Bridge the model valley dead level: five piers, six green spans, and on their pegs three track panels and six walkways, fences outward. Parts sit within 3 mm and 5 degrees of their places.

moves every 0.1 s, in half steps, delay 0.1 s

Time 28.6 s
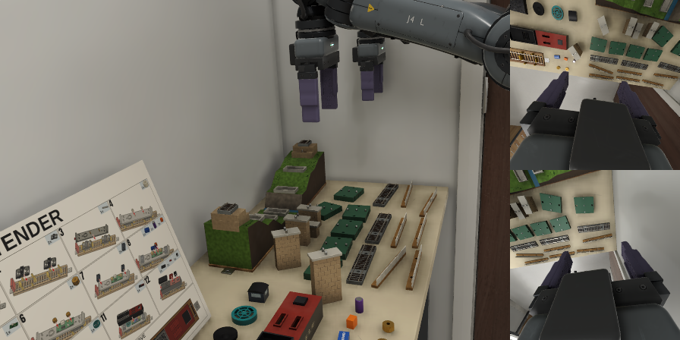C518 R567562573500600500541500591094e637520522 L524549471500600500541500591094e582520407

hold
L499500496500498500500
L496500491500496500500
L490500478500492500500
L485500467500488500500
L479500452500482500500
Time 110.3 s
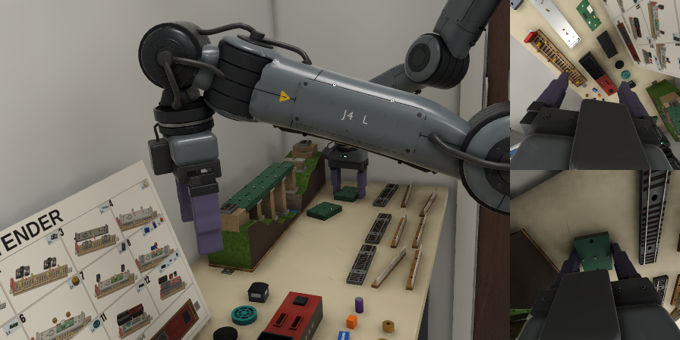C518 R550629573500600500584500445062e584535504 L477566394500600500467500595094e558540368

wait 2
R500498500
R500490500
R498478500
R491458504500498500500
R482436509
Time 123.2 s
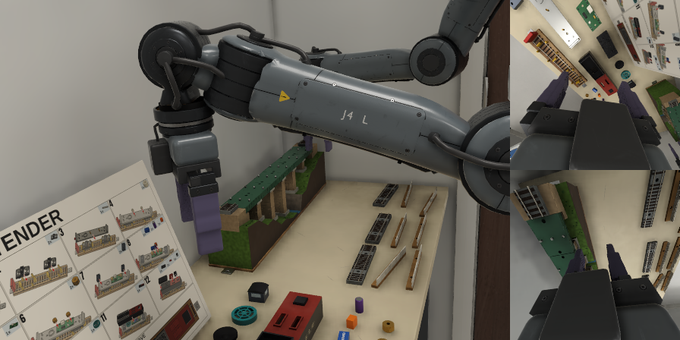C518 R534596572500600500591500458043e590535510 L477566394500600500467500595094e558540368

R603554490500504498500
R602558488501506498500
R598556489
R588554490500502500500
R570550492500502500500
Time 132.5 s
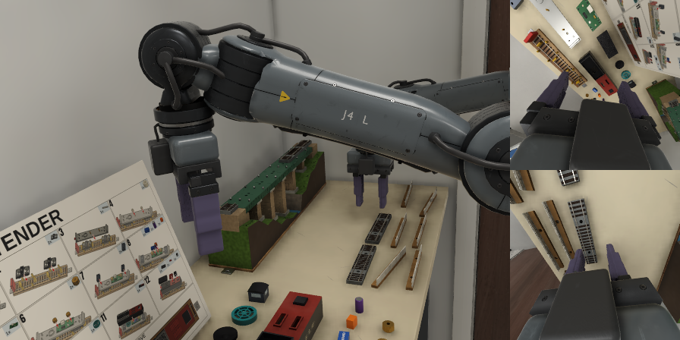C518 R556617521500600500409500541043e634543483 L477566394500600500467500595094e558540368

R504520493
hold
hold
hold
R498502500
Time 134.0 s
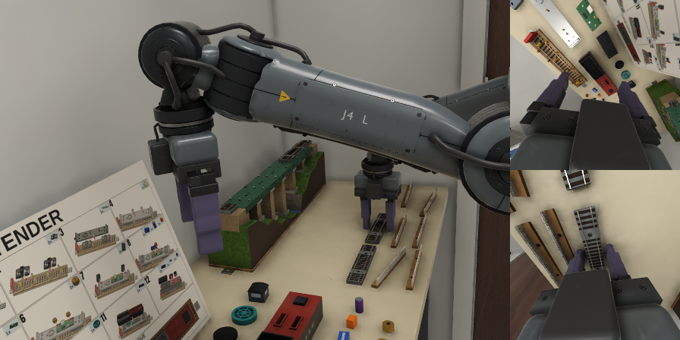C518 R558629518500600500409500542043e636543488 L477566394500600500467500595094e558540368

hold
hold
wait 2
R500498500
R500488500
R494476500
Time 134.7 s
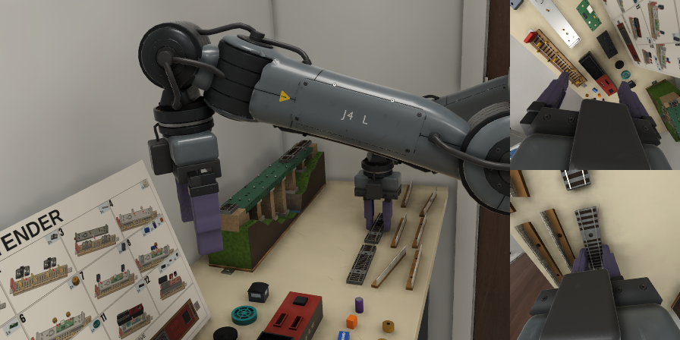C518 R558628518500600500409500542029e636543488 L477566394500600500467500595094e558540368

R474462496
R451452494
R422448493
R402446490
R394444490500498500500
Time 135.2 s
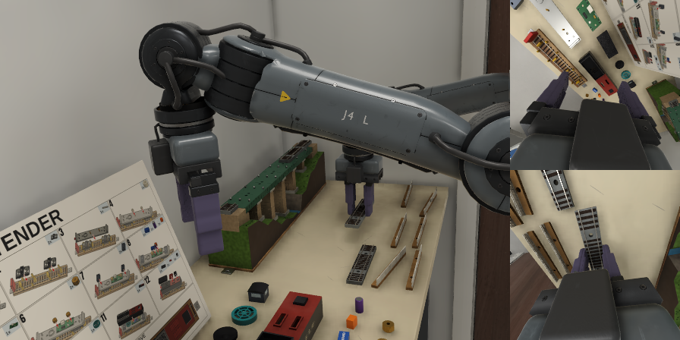C518 R545616517500600500409500542029e629544486 L477566394500600500467500595094e558540368

R394446490
R392446489
R392446489
R394446490
R398448489500498500500
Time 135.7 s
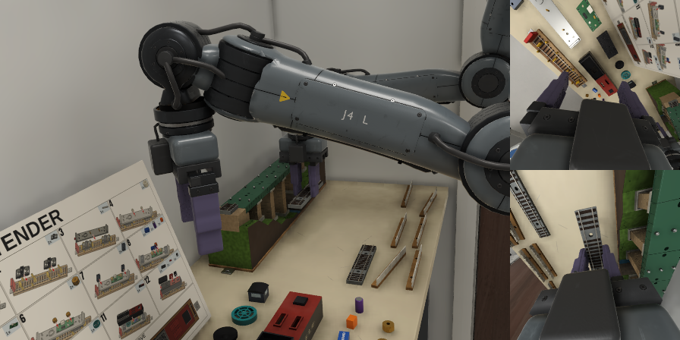C518 R515601514500600500409500541029e604543490 L477566394500600500467500595094e558540368

R402454490
R409464492
R420476494
R430486493
R453502495
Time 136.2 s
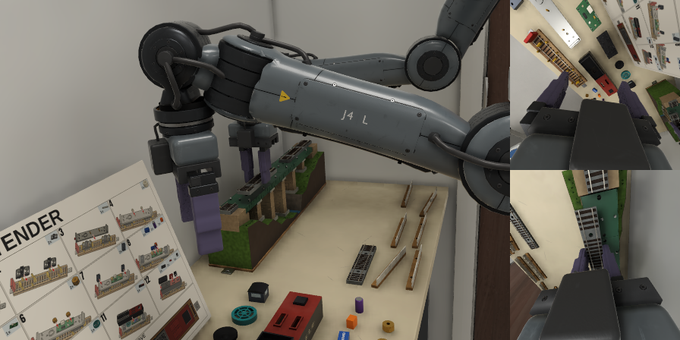C518 R490591511500600500408500540029e579534495 L477566394500600500467500595094e558540368

R481514497
R498514499
R500504500
hold
hold
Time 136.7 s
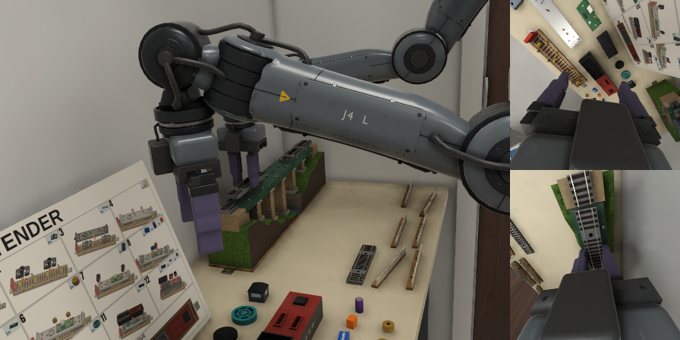C518 R485593511500600500408500540029e573530497 L477566394500600500467500595094e558540368

R502508500
R500512498500498500500
R500512498
R498510499
R500510500
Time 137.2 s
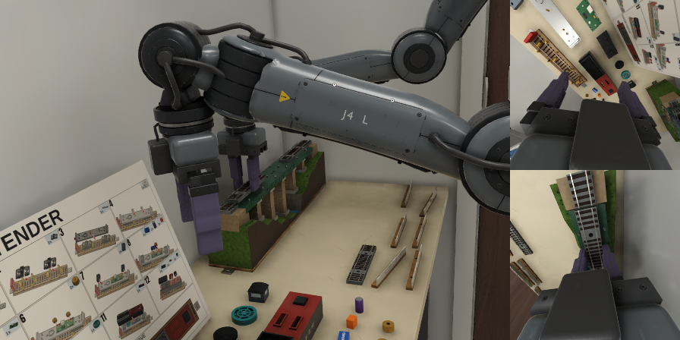C518 R485595511500600500408500539029e573530497 L477566394500600500467500595094e558540368

R500510500
R500510500
R500506500
hold
hold
hold
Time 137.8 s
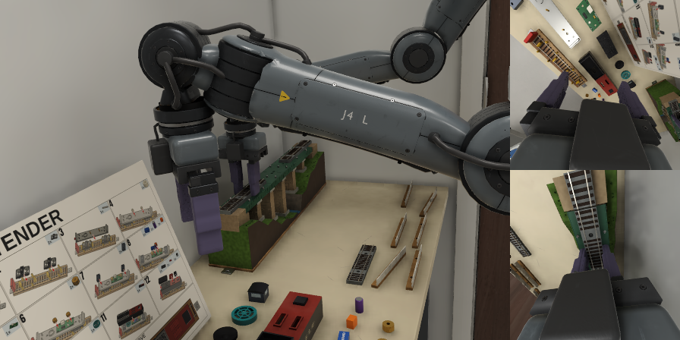C518 R485598511500600500408500539029e573529497 L477566394500600500467500595094e558540368

R500502498
R501504498
hold
hold
R500500500
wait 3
R500500500500500500511
hold
hold
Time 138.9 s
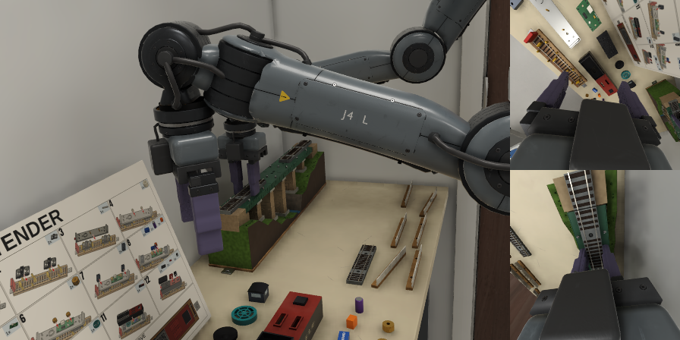C518 R485598510500600500408500539029e573529497 L477566394500600500467500595094e558540368

hold
hold
R502494500
R502484500500500500503
R509474494
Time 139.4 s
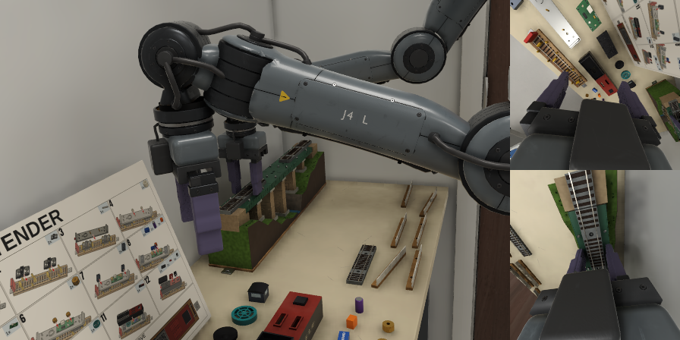C518 R485597510500600500408500539043e573530497 L477566394500600500467500595094e558540368

R520468489
R543484476
R567506462
R583528452
R588542448
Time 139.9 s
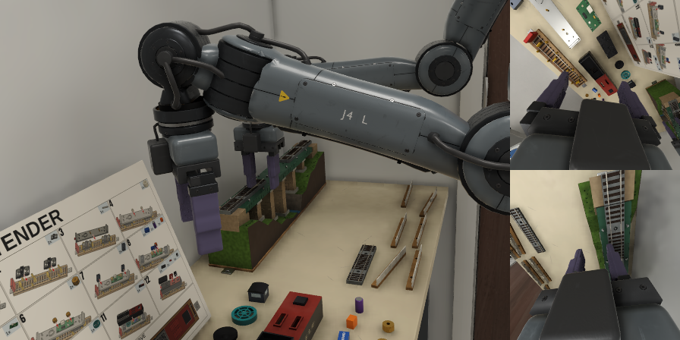C518 R494593505500600500408500539043e583536492 L477566394500600500467500595094e558540368

R588548450
R588548450500498500500
R588548450
R588550450
R588550450
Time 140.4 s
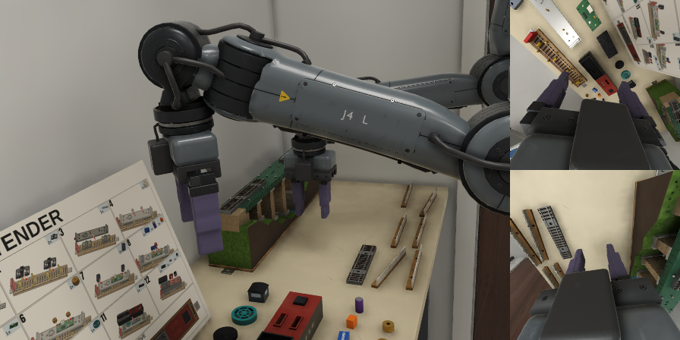C518 R521606490500600500408499538043e608544487 L477566394500600500467500595094e558540368

R585548451500498498500
R571544461
R553542472
R530534482
R513526493
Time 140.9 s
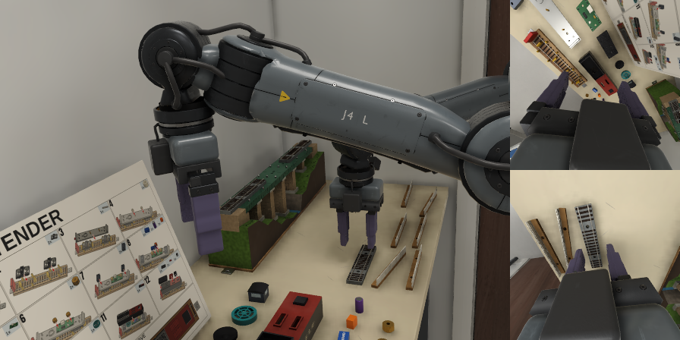C518 R540619479500600500407500538043e627544490 L477566394500600500467500595094e558540368

R502514500
R500504500
hold
hold
R500504500
R500508500
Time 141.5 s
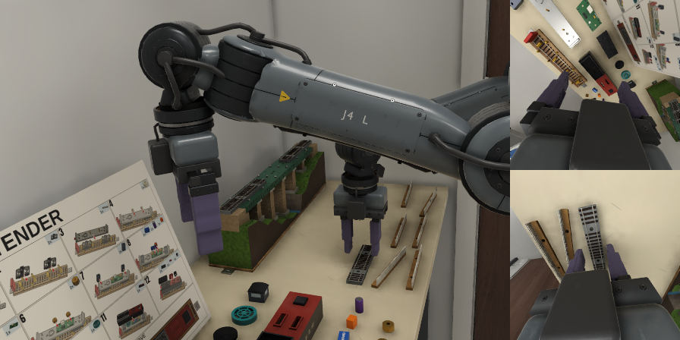C518 R541622478500600500407500538043e627544491 L477566394500600500467500595094e558540368

R500514500
R498520499
R498524499
R500522500
R500516500
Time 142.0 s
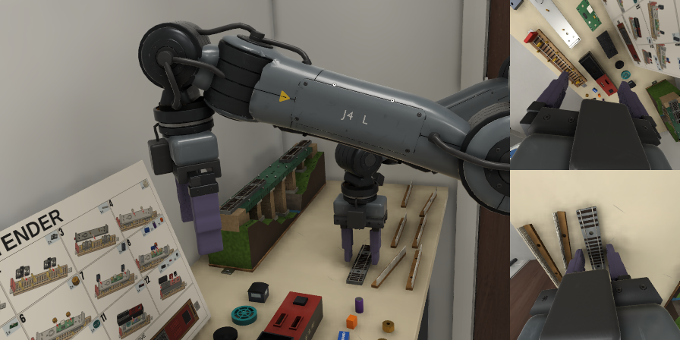C518 R541627478500600500407500538043e626544492 L477566394500600500467500595094e558540368

R500510500500500500475
hold
R500502500
hold
hold
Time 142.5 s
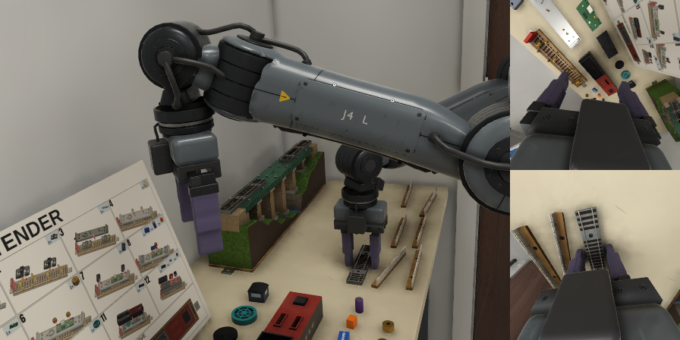C518 R541629478500600500407500538034e625544492 L477566394500600500467500595094e558540368

hold
R500498500
R498488500
R497476505
R488462524
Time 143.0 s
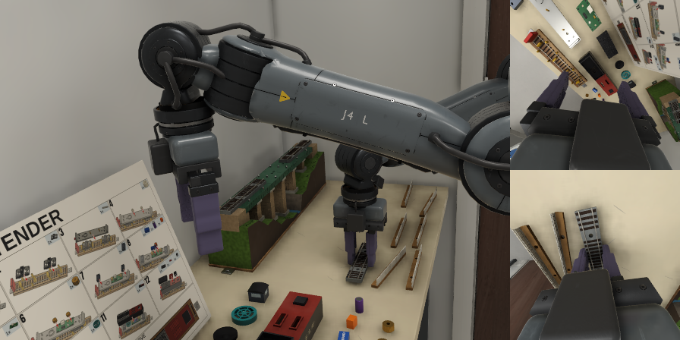C518 R541627478500600500407500538029e625544492 L477566394500600500467500595094e558540368

R472452544
R456448569
R446446586500502500500
R442446594
R442448594
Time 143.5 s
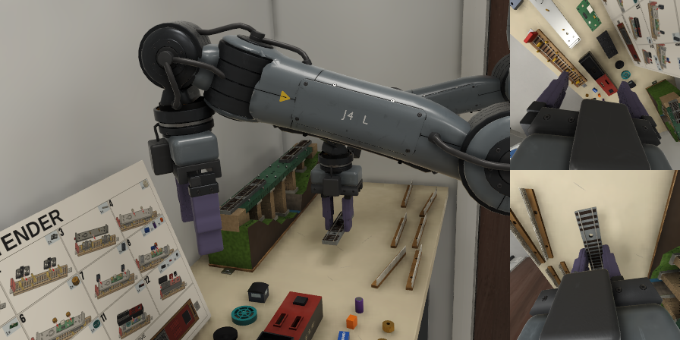C518 R532615493500600500408500538029e620544488 L477566394500600500467500595094e558540368

R442448594
R442448596
R440446596
R440448596
R440452596
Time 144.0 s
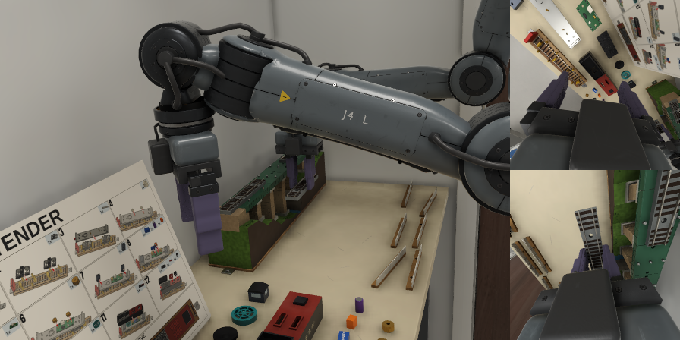C518 R516600519500600500408500538029e600542492 L477566394500600500467500595094e558540368

R442460594
R449472583
R459484566
R477502537
R491516515
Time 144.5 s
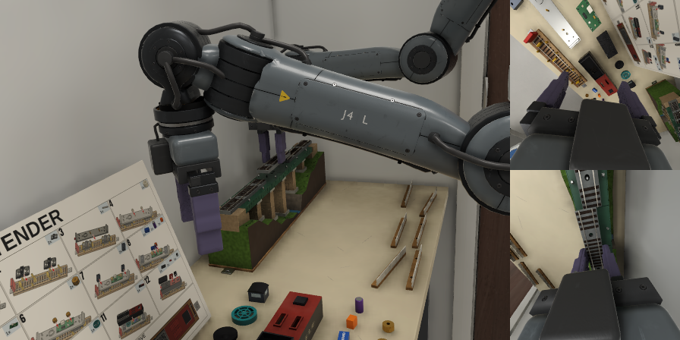C518 R500591544500600500408500539029e581532506 L477566394500600500467500595094e558540368

R499516502
hold
hold
hold
R500500498495500503500
